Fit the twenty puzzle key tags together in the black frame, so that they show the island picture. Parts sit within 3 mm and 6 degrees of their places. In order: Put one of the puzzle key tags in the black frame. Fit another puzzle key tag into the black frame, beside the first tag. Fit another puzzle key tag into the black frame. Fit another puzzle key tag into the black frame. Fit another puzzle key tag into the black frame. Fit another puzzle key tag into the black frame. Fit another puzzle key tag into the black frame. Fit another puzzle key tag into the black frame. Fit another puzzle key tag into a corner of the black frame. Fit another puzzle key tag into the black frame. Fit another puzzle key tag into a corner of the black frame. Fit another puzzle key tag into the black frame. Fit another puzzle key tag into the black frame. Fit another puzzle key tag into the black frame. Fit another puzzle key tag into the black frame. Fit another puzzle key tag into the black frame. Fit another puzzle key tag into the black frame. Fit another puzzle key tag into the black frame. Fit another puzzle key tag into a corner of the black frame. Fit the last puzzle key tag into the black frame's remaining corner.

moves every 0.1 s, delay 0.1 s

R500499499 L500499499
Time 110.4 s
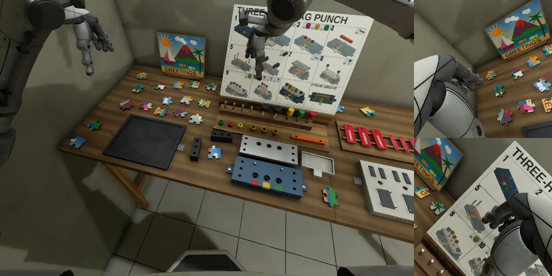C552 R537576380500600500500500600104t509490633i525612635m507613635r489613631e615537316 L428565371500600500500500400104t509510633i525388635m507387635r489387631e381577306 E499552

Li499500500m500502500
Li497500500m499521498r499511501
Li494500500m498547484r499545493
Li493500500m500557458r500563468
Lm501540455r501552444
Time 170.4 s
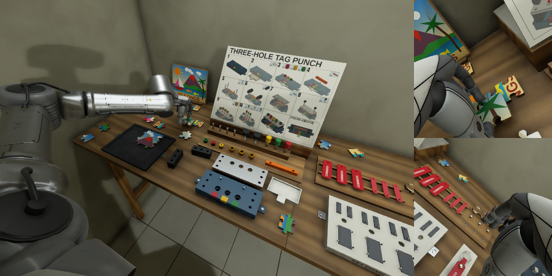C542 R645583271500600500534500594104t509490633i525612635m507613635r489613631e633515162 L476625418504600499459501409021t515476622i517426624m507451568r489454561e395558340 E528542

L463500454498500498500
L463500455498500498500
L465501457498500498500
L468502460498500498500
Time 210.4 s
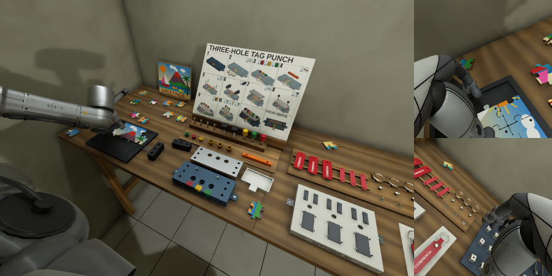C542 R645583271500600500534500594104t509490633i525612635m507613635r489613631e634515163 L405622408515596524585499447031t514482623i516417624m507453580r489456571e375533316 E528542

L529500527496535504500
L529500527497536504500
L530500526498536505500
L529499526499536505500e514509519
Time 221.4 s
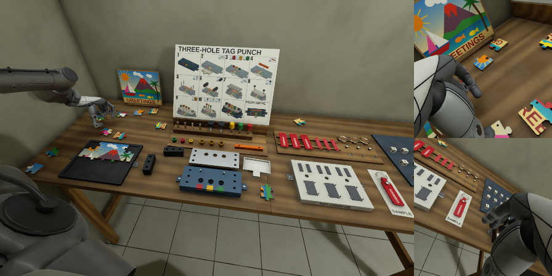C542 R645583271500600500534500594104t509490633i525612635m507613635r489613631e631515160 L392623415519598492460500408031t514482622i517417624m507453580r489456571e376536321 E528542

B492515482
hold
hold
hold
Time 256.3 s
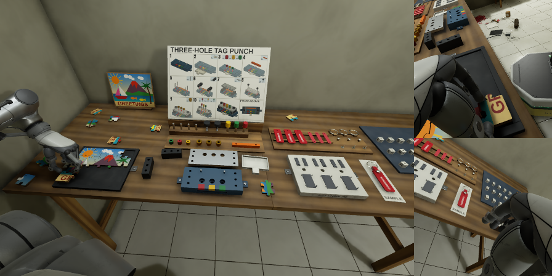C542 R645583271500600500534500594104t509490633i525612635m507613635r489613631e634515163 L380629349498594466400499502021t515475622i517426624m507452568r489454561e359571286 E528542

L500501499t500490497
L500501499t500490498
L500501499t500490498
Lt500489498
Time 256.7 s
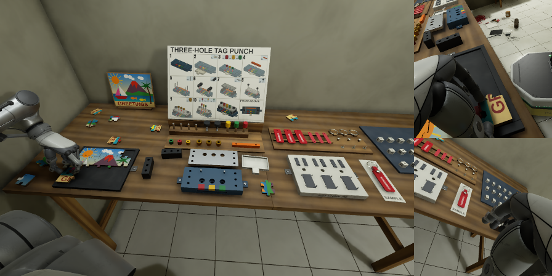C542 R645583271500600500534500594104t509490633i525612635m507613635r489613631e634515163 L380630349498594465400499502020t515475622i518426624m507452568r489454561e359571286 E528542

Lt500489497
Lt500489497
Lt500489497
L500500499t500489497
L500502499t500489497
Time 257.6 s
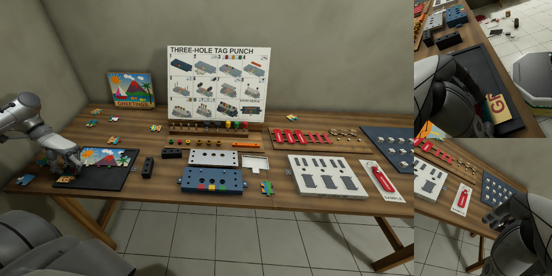C542 R645583271500600500534500594104t509490633i525612635m507613635r489613631e634515163 L380631349498594466400499502021t515476623i518426624m507452568r489454561e359572286 E528542

Lt500502500i500498500
Lt499503500i499495500m500501505r500502505
Lt500501500i499496500m500502508r500503507
Lt500500499m500502508r500502507
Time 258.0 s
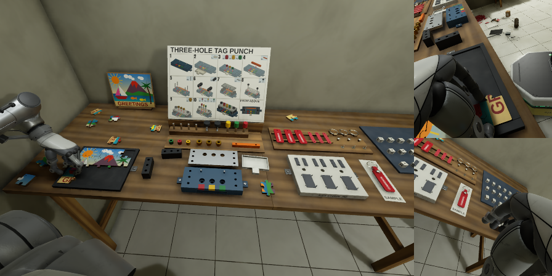C542 R645583271500600500534500594104t509490633i525612635m507613635r489613631e634515163 L380631349498594466400499502024t515477623i517423624m507452569r489454562e359572286 E528542

Lm500500506r500501505
Lm500499504r500500504
L500497499
L500494499
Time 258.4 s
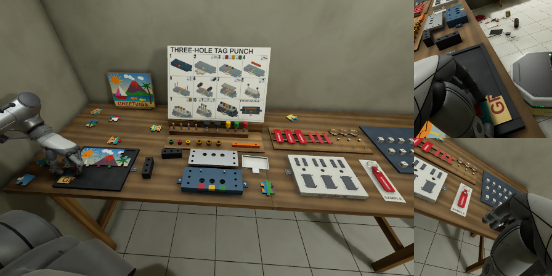C542 R645583271500600500534500594104t509490633i525612635m507613635r489613631e634515163 L380631349498594466400499502024t515477622i517421624m507453579r489457570e359572286 E528542

L500489499t500503500i500497499m500500501
L500483499t499504501i499496500
L501481499
L501484498i500499500
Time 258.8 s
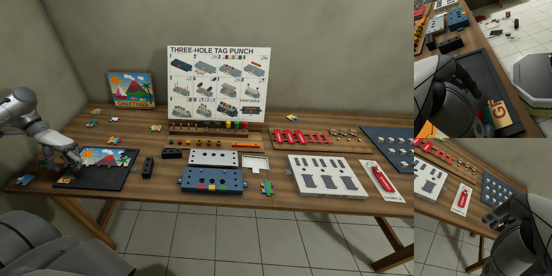C542 R645583271500600500534500594104t509490633i525612635m507613635r489613631e634515163 L380626349498594466400499502029t515480623i516418624m507453580r489457571e359570285 E528542

L500490498t500501500e499493501
L500495499e499493500
Le500498502
L500499499
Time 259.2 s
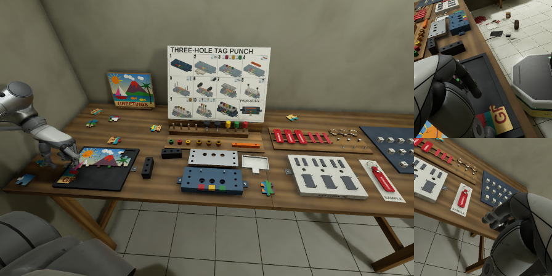C542 R645583271500600500534500594104t509490633i525612635m507613635r489613631e634515163 L380623349498594466400499502030t514482623i516417624m507453580r489457571e358567285 E528542

hold
L500499504501494500500
L501499512502484500500
L502500521503474500500
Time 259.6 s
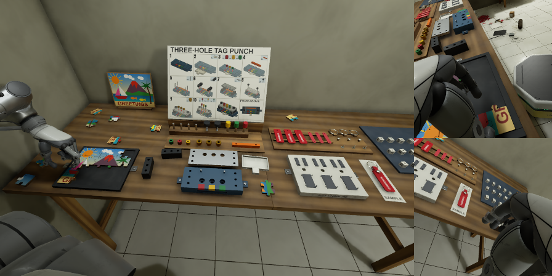C542 R645583271500600500534500594104t509490633i525612635m507613635r489613631e634515163 L380622351500594466400499496030t514482623i516417623m507453580r489457571e358567285 E528542

L502500526504468501500
L502500528504464501500e496502485
L503499529504463502500
L504499529504463502500
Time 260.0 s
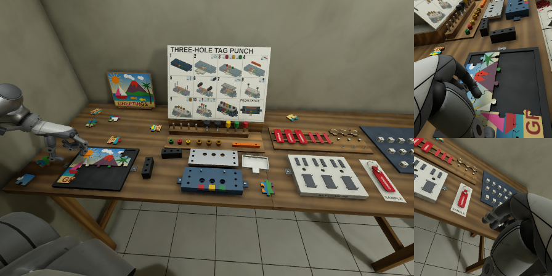C542 R645583271500600500534500594104t509490633i525612635m507613635r489613631e634515163 L382623362513595473413498451030t514482623i516417623m507453580r489457571e357569281 E528542

L504499530505463503500
L504501529504462504500
L504500529504462504500
L505500529503462504500
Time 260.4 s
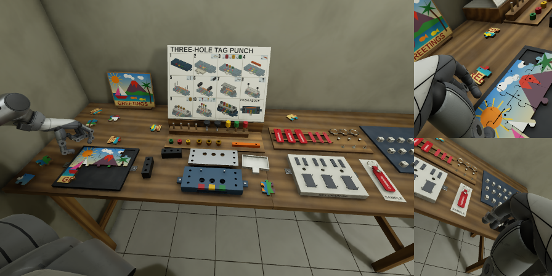C542 R645583271500600500534500594104t509490633i525612635m507613635r489613631e634515163 L384623375519597486450497413030t514482623i516417623m507453580r489457571e356567275 E528542

L506499530503463504500
L507499530503463504500
L507500530502463504500
L507500530501463505500
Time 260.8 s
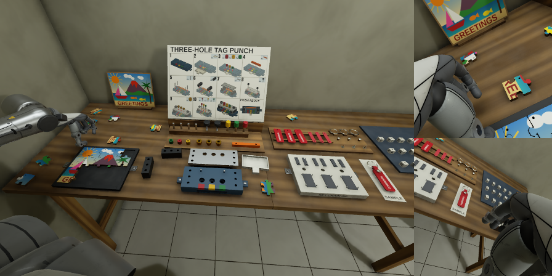C542 R645583271500600500534500594104t509490633i525612635m507613635r489613631e634515163 L385623387518598497495498400030t514482623i516417623m507453580r489457571e356561278 E528542

L506500531501463505500e513518537
L506499531500463505500
L506499531499463504500
L505499532499462504500
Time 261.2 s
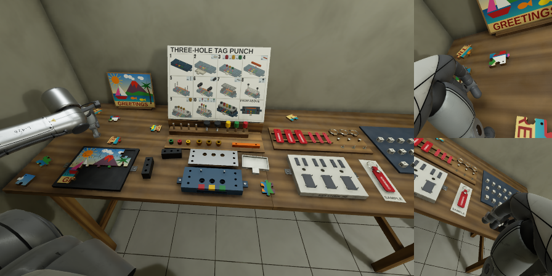C542 R645583271500600500534500594104t509490633i525612635m507613635r489613631e634515163 L388624402511599504552498414030t514482623i516417623m507453580r489457571e360567292 E528542

L505499532498462504500
L505498532497462504500
L505498532497463504500
L506499531497464503500
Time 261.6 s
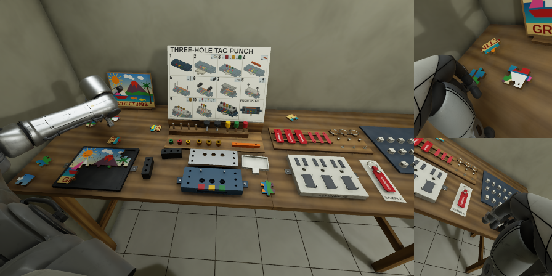C542 R645583271500600500534500594104t509490633i525612635m507613635r489613631e634515163 L389624414505600505585498448030t514482623i516417623m507453580r489457571e374574314 E528542

L507499530496465502500
L506498526497468502500
L505498520497475502500
L503498512498484502500
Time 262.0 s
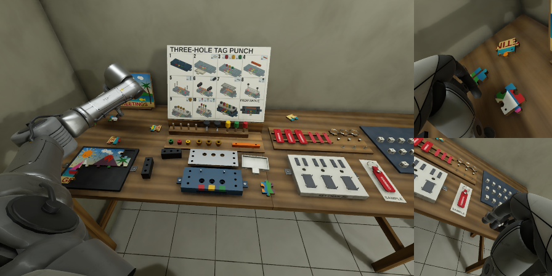C542 R645583271500600500534500594104t509490633i525612635m507613635r489613631e633515162 L391625426501600501600499495030t514482623i516417623m507453580r489457571e397581336 E528542

L502498504
hold
L500499498501500500500
L500499499
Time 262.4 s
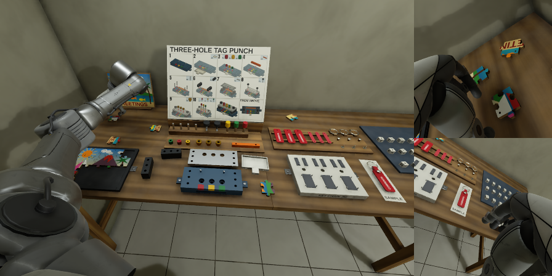C542 R645583271500600500534500594104t509490633i525612635m507613635r489613631e633515162 L392624429500600499600500509030t514482623i516417623m507453580r489457571e407580343 E528542

hold
L496504502
L487512506500502500500
L484517507
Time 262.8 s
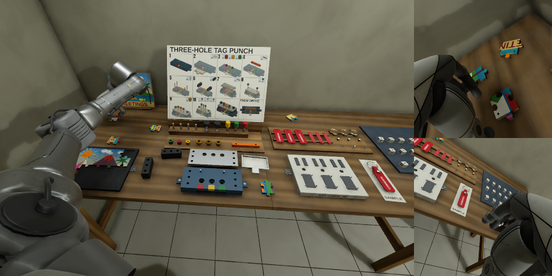C542 R645583271500600500534500594104t509490633i525612635m507613635r489613631e633515162 L391626430500600500600500509030t514482623i516417623m507453580r489457571e407580343 E528542

L489517504
L495513501
L498508499
L500504499
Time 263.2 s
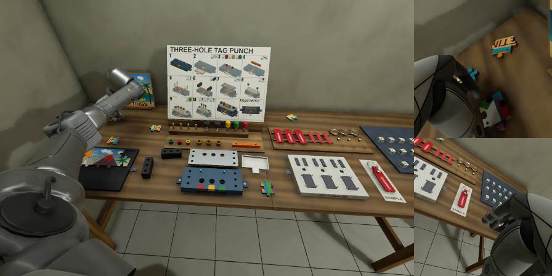C542 R645583271500600500534500594104t509490633i525612635m507613635r489613631e633515162 L387632432500600499600500508030t514482623i516417623m507453580r489457571e411581344 E528542

hold
hold
Lt500499499i500502500
Lt501495499i501505500
hold
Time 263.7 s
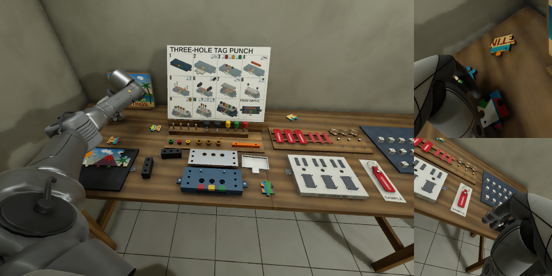C542 R645583271500600500534500594104t509490633i525612635m507613635r489613631e633515162 L387634432500600500600500507030t514481623i516418623m507453580r489457571e411582344 E528542

Li501505500
L500498499500501500500t500498500i500505500
Lt500497500i500505500
Lt500496500i500505500
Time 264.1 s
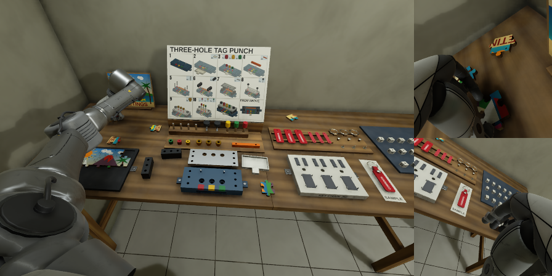C542 R645583271500600500534500594104t509490633i525612635m507613635r489613631e633515162 L387633432500600500600500507022t515477622i517424624m507453580r489457571e411582344 E528542

Lt500499500i500502499
Lt500496499i501504498m500500498r500500498
Lt500496499m500500497r500500497
Lt500494499i501506499m500500496r500500497
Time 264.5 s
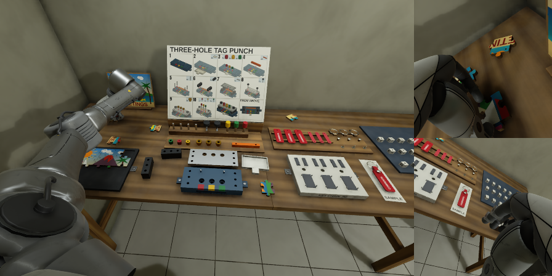C542 R645583271500600500534500594104t509490633i525612635m507613635r489613631e633515162 L387633432500600500600500507021t515476622i517426623m507453580r489457571e411582344 E528542

L499497498m500500497r500500497
L499493498t501493499i501507498m500500497r500500497
L500488499t501491498i501508497m500500497r500500497
L501484499
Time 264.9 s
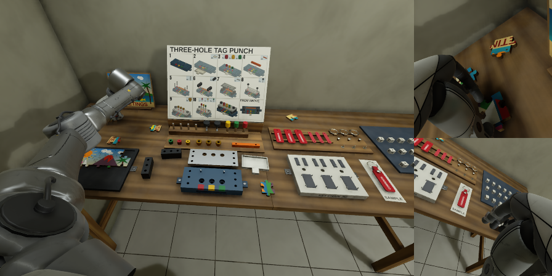C542 R645583271500600500534500594104t509490633i525612635m507613635r489613631e633515162 L386632432500600500600500507020t515476622i518426624m507453575r489456566e410581344 E528542

L501484499t501490498i502510497m500500497r500499497
L500487498t501489497i502511496m500500497
L499492499t501489497m500500497r500499498
Lt501489498m500499497r500499498
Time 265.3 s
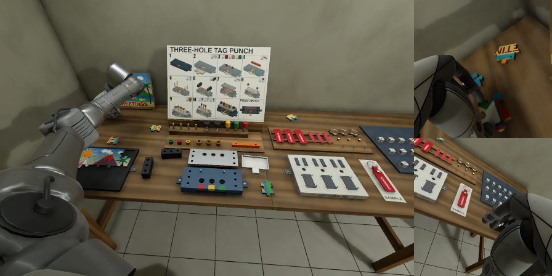C542 R645583271500600500534500594104t509490633i525612635m507613635r489613631e633515162 L387627432500600500600500507020t515476622i518426624m507453572r489456563e409579344 E528542

hold
hold
L501499490500510500500t501489497m500499499r500499499e475501484
L501499480501522500500
